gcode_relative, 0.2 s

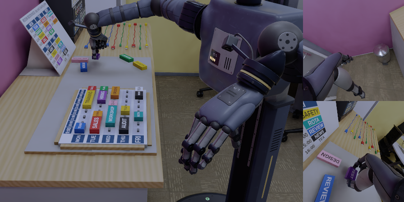R 251 -772 64, 1 -1 -100, -57 -82 0, 21, tips 15 22 124, 15 72 125, 7 44 64, -10 41 57, -21 40 52. L 440 360 276, 0 0 -100, -100 0 0, 96, tips 15 12 123, 21 -106 124, 4 -106 125, -13 -107 122, -28 -104 102. Base. Camera 790 743 638, -44 -77 -46, -88 48 3

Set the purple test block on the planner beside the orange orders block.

T1 G91 G1 X2.9 Y46.5 Z0.9 A-0.2 B-0.2 C-19.6 S6.0
T1 M100 (middle) 0.0 1.0 -0.5
T1 M100 (ring) -0.9 1.0 -1.5
